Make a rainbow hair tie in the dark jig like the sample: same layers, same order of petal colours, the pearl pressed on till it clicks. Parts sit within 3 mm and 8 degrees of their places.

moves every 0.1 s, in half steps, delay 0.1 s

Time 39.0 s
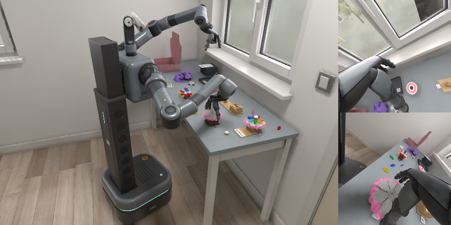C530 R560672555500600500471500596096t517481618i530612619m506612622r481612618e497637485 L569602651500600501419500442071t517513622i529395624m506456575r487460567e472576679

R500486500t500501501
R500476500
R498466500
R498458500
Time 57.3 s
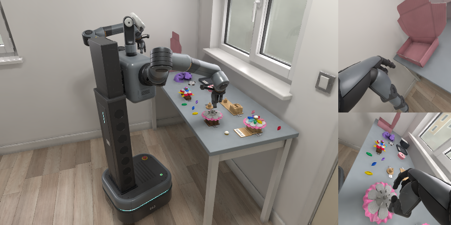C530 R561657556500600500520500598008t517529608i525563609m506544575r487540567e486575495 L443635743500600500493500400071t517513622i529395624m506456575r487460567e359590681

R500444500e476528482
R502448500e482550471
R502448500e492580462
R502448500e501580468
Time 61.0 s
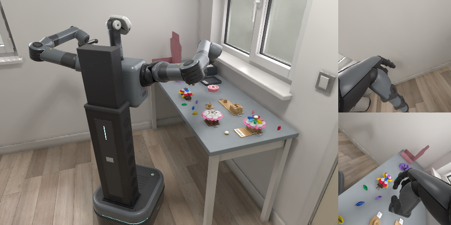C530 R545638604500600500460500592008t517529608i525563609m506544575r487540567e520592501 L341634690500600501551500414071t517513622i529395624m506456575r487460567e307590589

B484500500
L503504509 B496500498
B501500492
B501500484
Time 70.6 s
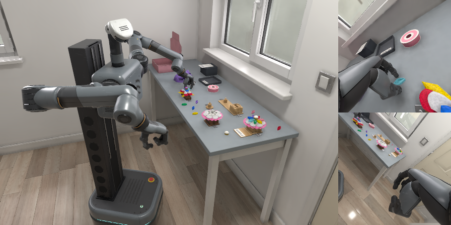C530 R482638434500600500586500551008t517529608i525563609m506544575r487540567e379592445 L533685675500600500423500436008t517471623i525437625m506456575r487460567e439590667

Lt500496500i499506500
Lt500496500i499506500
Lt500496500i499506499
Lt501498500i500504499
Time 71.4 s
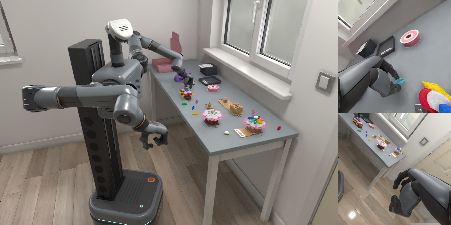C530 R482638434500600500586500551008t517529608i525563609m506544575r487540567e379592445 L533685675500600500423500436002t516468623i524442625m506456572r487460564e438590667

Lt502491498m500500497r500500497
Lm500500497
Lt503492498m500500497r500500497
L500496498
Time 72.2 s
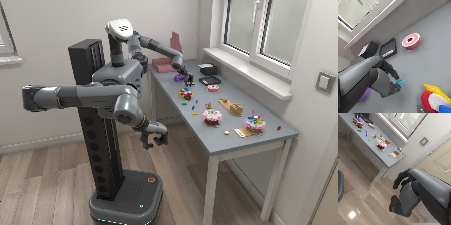C530 R482638434500600500586500551008t517529608i525563609m506544575r487540567e379592445 L533676674500600500423500436002t516468623i524442625m506456566r487460558e434589666

L508410449500490500500e481502495
L512422425500480500500m500499499r500499499e506502503
L514446407500472500500e537502512
L516470397500466500500
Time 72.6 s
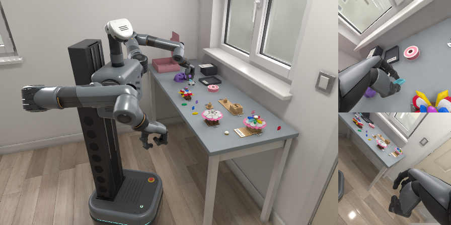C530 R482638434500600500586500551008t517529608i525563609m506544575r487540567e379592445 L535659659500600500432500426003t516468623i524442625m506455564r487458557e435589666

L517488393500462502500
L515498391500462502500
L515502389500462500500
L515502389502462500500
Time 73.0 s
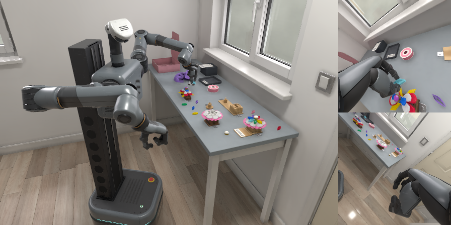C530 R482638434500600500586500551008t517529608i525563609m506544575r487540567e379592445 L538658636501600500455500411003t516468623i524442625m506455564r487458557e458589668

L515502391502462502500
L515502391500462502500
L515502391500462500500e630512443
L515500391500462500500e623510426
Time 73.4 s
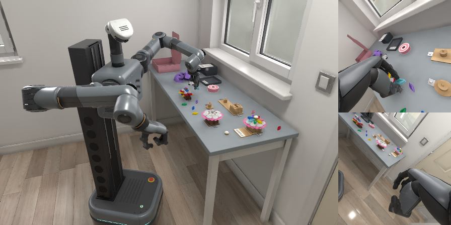C530 R482638434500600500586500551008t517529608i525563609m506544575r487540567e379592445 L541658613500600501482501402003t516468623i524442625m506455564r487458557e489592659

L515500391500462500500e608506420
L513502391498462500500e593494407
L513502391498462500500e579480397
L515500391500462500500e566472391
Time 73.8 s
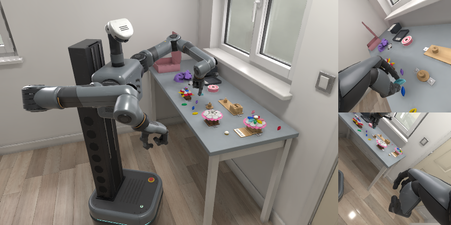C530 R482638434500600500586500551008t517529608i525563609m506544575r487540567e379592445 L544658589500600501511501401003t516468623i524442625m506455564r487458557e510591639

L515500391500462500500e552472387
L515500393498464500500e540474385
L514504399498466500500e527476389
L512508407498468500500e516480395
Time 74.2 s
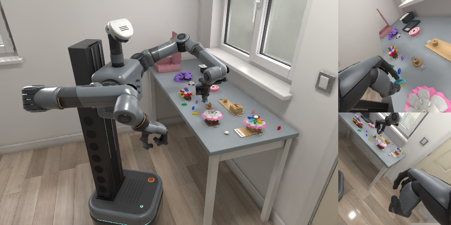C530 R482638434500600500586500551008t517529608i525563609m506544575r487540567e379592445 L547658566499600501538501407003t516468623i524442625m506455564r487458557e519585614

L510514423498472500500e512494413
L509516441498478500500e510510439
L506520464498486500500
L502520484498492500500
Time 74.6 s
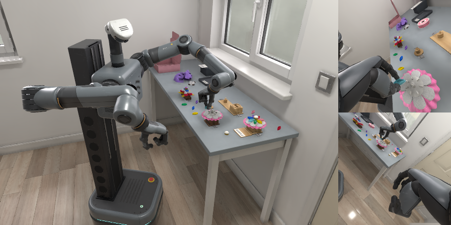C530 R482638434500600500586500551008t517529608i525563609m506544575r487540567e379592445 L549662553499600501553501415003t516468623i524442625m506455564r487458557e521586600

L501510494498496500500
hold
hold
hold
Lt504492498r500499500
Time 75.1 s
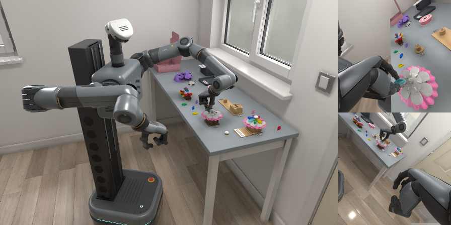C530 R482638434500600500586500551008t517529608i525563609m506544575r487540567e379592445 L549663552499600500555501416003t516468623i524442625m506455564r487458557e521587599

hold
hold
hold
hold
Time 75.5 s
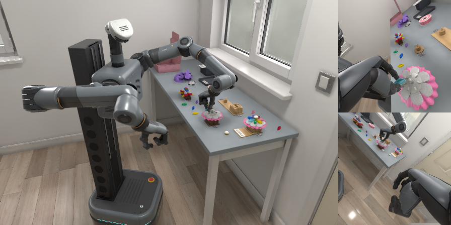C530 R482638434500600500586500551008t517529608i525563609m506544575r487540567e379592445 L549663552499600500554500416003t517468623i524442625m506455564r486457557e521587599

L498500502
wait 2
L500500500
hold
L500502500
L502506498500504500500t501491498
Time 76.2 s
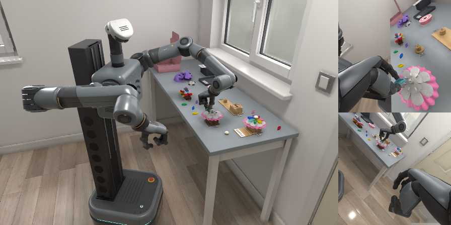C530 R482638434500600500586500551008t517529608i525563609m506544575r487540567e379592445 L549663552499600500554500416003t518468623i524442625m506455564r486457557e521587600

L505512495500508500500
L505510497500508500500
L502506500
hold
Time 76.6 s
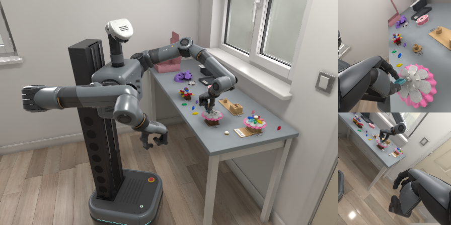C530 R482638434500600500586500551008t517529608i525563609m506544575r487540567e379592445 L550665551499600500550501414003t516468623i524442625m506455564r486457557e521588598

hold
L500500500
hold
hold
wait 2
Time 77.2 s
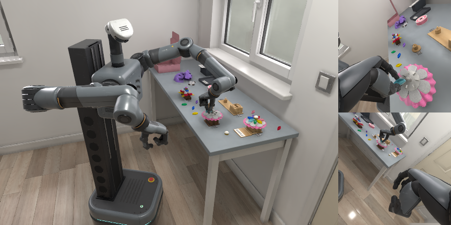C530 R482638434500600500586500551008t517529608i525563609m506544575r487540567e379592445 L550665552499600500550501414003t516468623i524442625m506455564r486457557e521588598

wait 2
L500502500500492500500
L500504500500486500500
L500506502500490500500
L500504502
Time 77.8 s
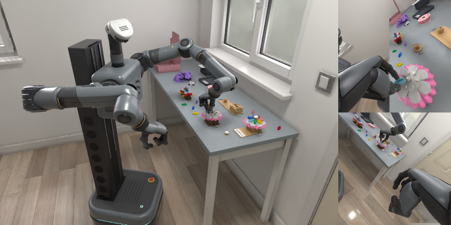C530 R482638434500600500586500551008t517529608i525563609m506544575r487540567e379592445 L550666552499600500556501417003t516468623i524442625m506455564r486457557e522589598

L500504502
L498504502
L500506502500502500500
L500506502500506500500
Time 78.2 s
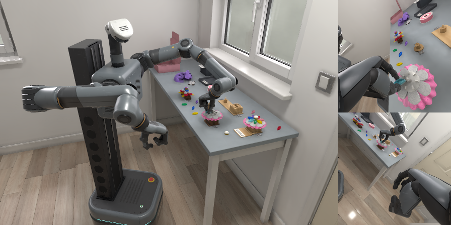C530 R482638434500600500586500551008t517529608i525563609m506544575r487540567e379592445 L549667552500600500556500417003t516468623i524442625m506455564r486457557e522590599

L499504504500508500500
L499502504500506500500
hold
hold
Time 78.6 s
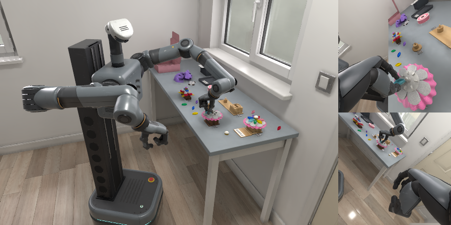C530 R482638434500600500586500551008t517529608i525563609m506544575r487540567e379592445 L549668553500600500552500415003t516468623i524442625m506455564r486457557e522590599

hold
Lt501496499i499504499
Lt499500500i500501500
L500500500t500501500i500499500
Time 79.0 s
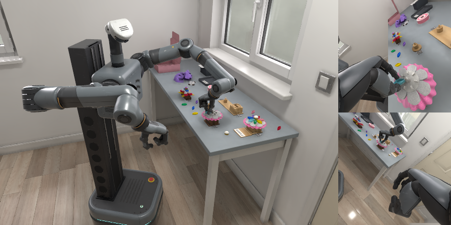C530 R482638434500600500586500551008t517529608i525563609m506544575r487540567e379592445 L549668553500600500552501415004t516468624i525441626m506455564r486457557e522590599

Lt500502500i500499500
Lt501502500i500498500
Lt500503500i500497500
Lt500502500
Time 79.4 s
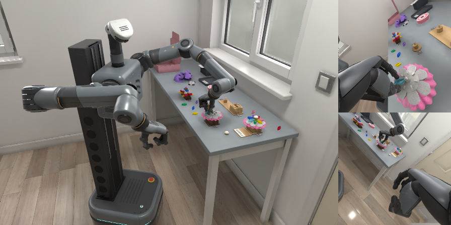C530 R482638434500600500586500551008t517529608i525563609m506544575r487540567e379592445 L549668553500600500552501415007t516471624i525439626m506455564r486457557e522590599

Lt501500500i500497500m500501505r500502504
Lm500500506r500501505
Lm500500506r500501505
Lt500499500m500500506r500501506
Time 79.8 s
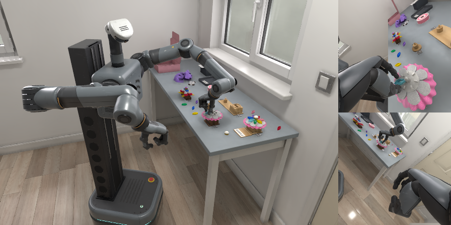C530 R482638434500600500586500551008t517529608i525563609m506544575r487540567e379592445 L549668553500600500552501415009t517471624i525436626m506455570r487459562e522590599

Li500500499m500501505
Lr500501504
L500498500m500500502
L500494500
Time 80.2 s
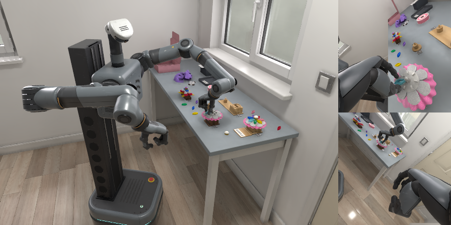C530 R482638434500600500586500551008t517529608i525563609m506544575r487540567e379592445 L549668553499600500552501415008t517470624i525436625m506456574r487460566e522590599

L498490500
L496484499
L494476499
L495472505500502500500
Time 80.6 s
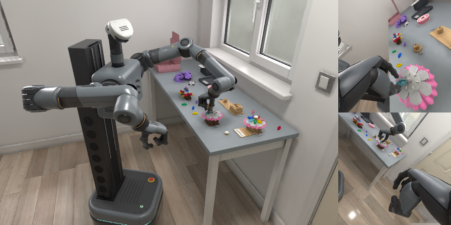C530 R482638434500600500586500551008t517529608i525563609m506544575r487540567e379592445 L549663552500600500552500415008t517470624i525436625m506456575r487460567e521588600

L497470520500504500500
L499472544500506500500
L500478575500510500500
L499488599500512500500e476472579
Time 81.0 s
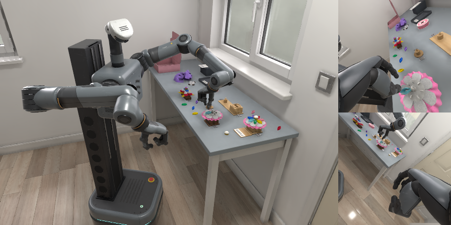C530 R482638434500600500586500551008t517529608i525563609m506544575r487540567e379592445 L549659561500600500548500412008t517470624i525436625m506456575r487460567e519583608

L496494615500512500500e468474588
L486498617500514500500
L468500614502514500500
L447500605502514500500
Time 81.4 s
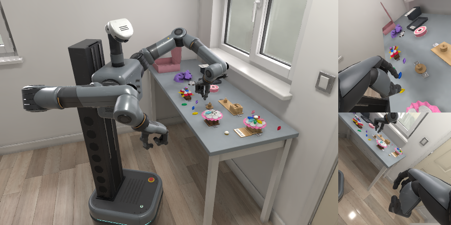C530 R482638434500600500586500551008t517529608i525563609m506544575r487540567e379592445 L545658586500600500539500408008t517470624i525436625m506456575r487460567e510579629

L427500592502514500500
L414506582500514500500
L410520573502512500500
L418542558502510502500e444516558
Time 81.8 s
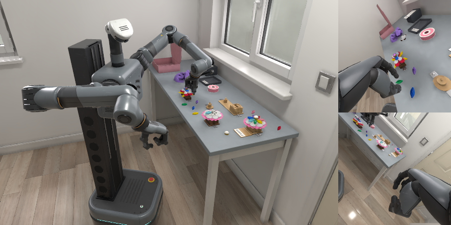C530 R482638434500600500586500551008t517529608i525563609m506544575r487540567e379592445 L528660605501600500529499404008t517470624i525436625m506456575r487460567e495580649

L437568541502506502500
L460578526502504502500
L480572513
L491556507500500500500
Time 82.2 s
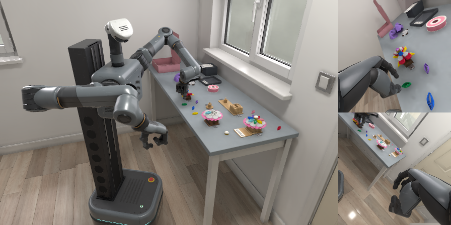C530 R482638434500600500586500551008t517529608i525563609m506544575r487540567e379592445 L519675611500600500525500403008t517470624i525436625m506456575r487460567e493584653

L497538504
L500520502
L500508500
hold
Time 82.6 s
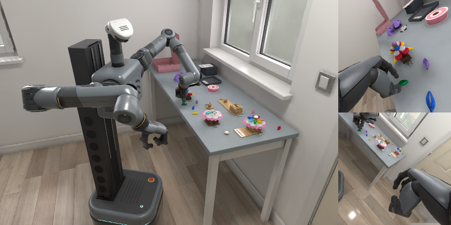C530 R482638434500600500586500551008t517529608i525563609m506544575r487540567e379592445 L518680611500600500526500403008t517470624i525436625m506456575r487460567e495586652

hold
Lt500504500i500497500
L500502498500496500500i500496500
L502506498500492500500t500504500
L502508498
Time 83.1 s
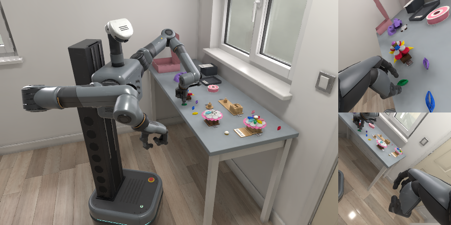C530 R482638434500600500586500551008t517529608i525563609m506544575r487540567e379592445 L519681611500600500529500404013t517474624i525433625m506456575r487460567e496586652

L500510498
L500512500
L500512500
L500512500
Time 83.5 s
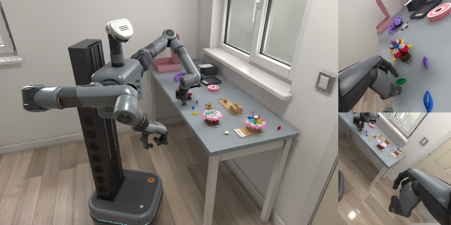C530 R482638434500600500586500551008t517529608i525563609m506544575r487540567e379592445 L519684611500600500529500404014t517475624i525432625m506456575r487460567e497587651

L500510500
L500510500
L500512500
L500500500
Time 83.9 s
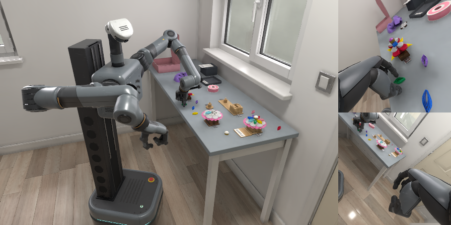C530 R482638434500600500586500551008t517529608i525563609m506544575r487540567e379592445 L519685611501600500529500404014t517475624i525432625m506456575r487460567e498587650

hold
hold
hold
hold
